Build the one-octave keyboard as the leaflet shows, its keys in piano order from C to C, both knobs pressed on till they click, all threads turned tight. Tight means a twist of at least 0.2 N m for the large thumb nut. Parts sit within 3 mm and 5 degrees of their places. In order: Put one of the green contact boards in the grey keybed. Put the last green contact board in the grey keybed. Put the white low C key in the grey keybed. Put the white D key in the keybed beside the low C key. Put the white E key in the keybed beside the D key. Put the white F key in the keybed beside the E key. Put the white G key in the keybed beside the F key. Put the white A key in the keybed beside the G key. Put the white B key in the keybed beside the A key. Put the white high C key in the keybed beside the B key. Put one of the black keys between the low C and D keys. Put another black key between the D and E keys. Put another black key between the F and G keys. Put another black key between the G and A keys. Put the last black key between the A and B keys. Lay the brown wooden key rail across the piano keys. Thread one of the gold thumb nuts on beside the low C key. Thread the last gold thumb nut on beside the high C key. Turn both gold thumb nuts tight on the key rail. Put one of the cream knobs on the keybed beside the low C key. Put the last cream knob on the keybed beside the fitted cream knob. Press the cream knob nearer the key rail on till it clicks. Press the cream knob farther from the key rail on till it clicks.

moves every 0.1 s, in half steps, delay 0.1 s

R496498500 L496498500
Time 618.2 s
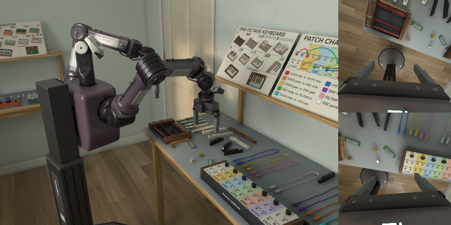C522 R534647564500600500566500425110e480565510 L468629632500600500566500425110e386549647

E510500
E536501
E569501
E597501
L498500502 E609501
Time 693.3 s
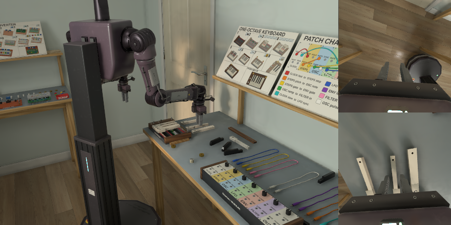C522 R537700691500600500535500406030e476629626 L409692792500600500563500422031e378624708

R502514499502500499470
R499508498
R499502498
hold
hold
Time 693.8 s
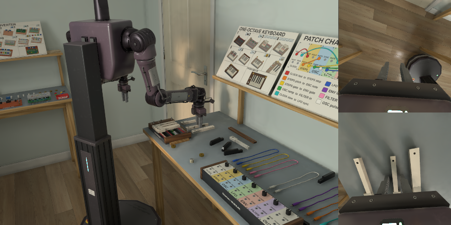C522 R537702691501600500535500406017e476629626 L409692792500600500563500422031e378624709

hold
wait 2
R499496498
R499484498
R498472497
R491456494
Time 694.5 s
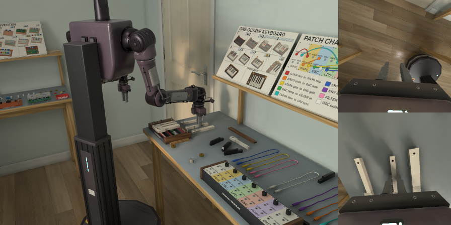C522 R537700692501600500535500406011e476630625 L409692793500600500563500422031e378624709

R479446488
R451456471500496500500
R423472456498494501500
R404482445498494501500
R394486442500494500500
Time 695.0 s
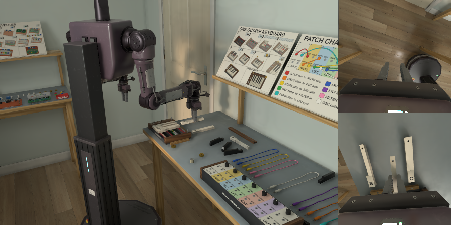C522 R527690686501600500537500407011e467631617 L409692793500600500563500422031e378624708

R393490440500494500500
R400492443499494503500
R418494452499494503500
R439500464
R466512479500498500500
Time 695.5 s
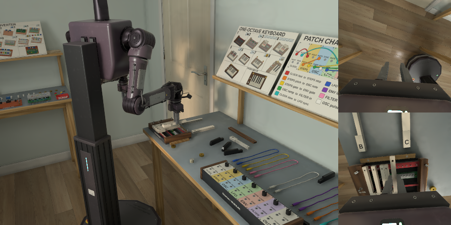C522 R498687670501600500543500410011e450626591 L409692792500600500563500422031e378624709

R487522492
R498520497
R501510497
R499504498
R499504498
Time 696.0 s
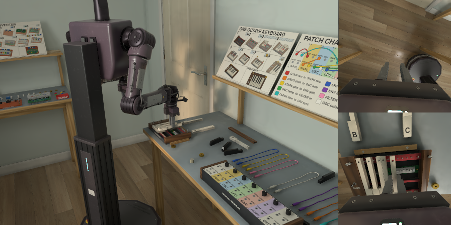C522 R496691668501600500544500410011e450625590 L409692793500600500563500422031e378624709

hold
hold
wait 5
R501500497
R501502497
R501504497
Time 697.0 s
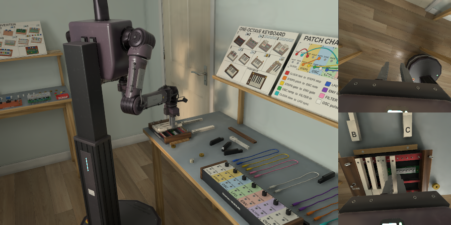C522 R496692668501600500543500410011e450625590 L409692792500600500563500422031e378624709

R501504497
R501504497
R499506498
R499508498
R499510498
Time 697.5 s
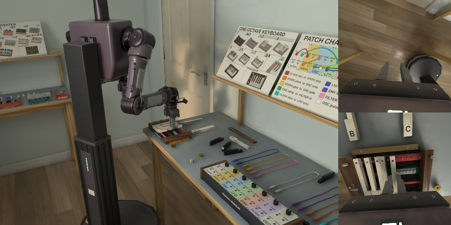C522 R496693668501600500543500410011e450626590 L409692792500600500563500422031e378624709

R499512498
R499512498
R499508498
hold
hold
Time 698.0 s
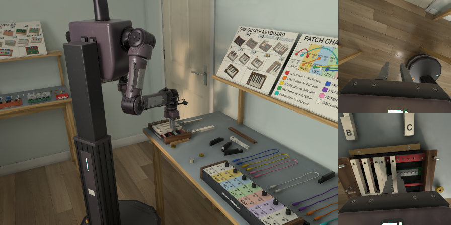C522 R496696668501600500544500410011e451626590 L409692793500600500563500422031e378624709

hold
R501498497500500500510
R501498497500500500505
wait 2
R499492498
R499480498
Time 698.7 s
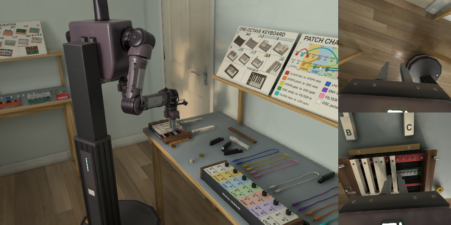C522 R496696668501600500543500410016e451626590 L409692792500600500563500422031e378624709

R507470495500504500514
R521466488500510500500
R542468481500520500500
R566476469500532500500
R589482460501542502500
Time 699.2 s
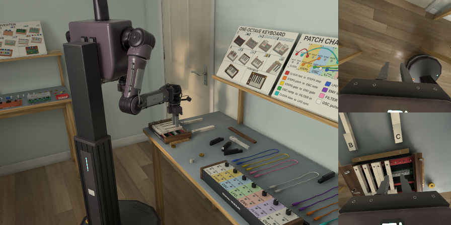C522 R503688665501600500533500405030e448626592 L409692792500600500563500422031e378624709

R604490453501550502500
R609498450500552500500
R610508448499552498500
R610512448499552498500
R612514447500554500500
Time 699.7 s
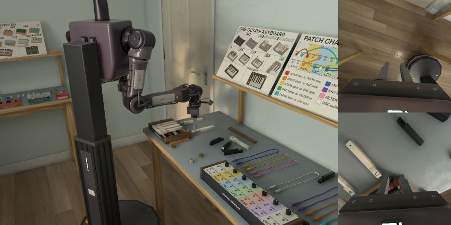C522 R534688651500600500481500402030e454630610 L409692793500600500563500422031e378624709

R613516449500554500500
R611516450499552498500
R612512447499552498500
R612510447499552498500
R609508450499552498500
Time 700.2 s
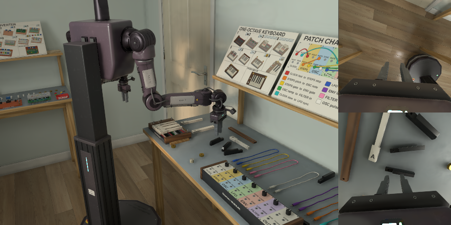C522 R565693637499600501435500424030e477630619 L409692792500600500563500422031e378624709

R605508452499550498500
R590506458499544498500
R571506466499534498500
R547510477499522498500
R521518488499512498500
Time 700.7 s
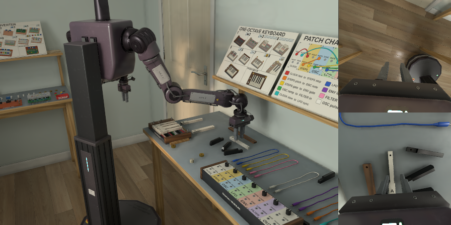C522 R588696628499600500412499453030e500621622 L409692792500600500563500422031e378624709

R504516495
hold
hold
hold
hold
hold
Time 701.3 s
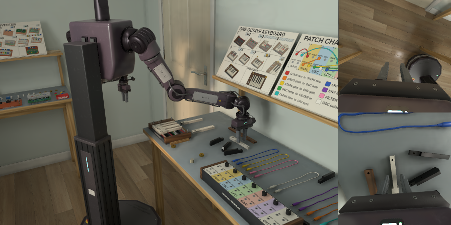C522 R589698627500600500411500454030e502621623 L409692792500600500563500422031e378624708

hold
hold
R496498501
R494498502
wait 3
R500504500
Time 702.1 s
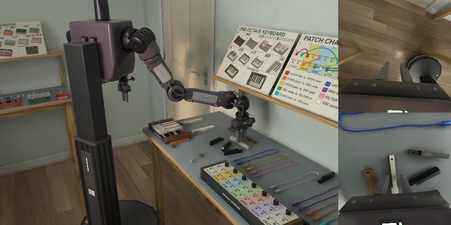C522 R588698627500600500411500454030e501621623 L409692792500600500563500422031e378624709

R500512500500498500500
R498516501
R498516501502500499470
R497508499
hold
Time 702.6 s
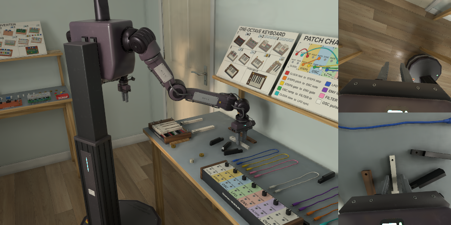C522 R589702628500600501411500454030e503620623 L409692792500600500563500422031e378624709

hold
hold
hold
R497496499
R497484499
R497470499
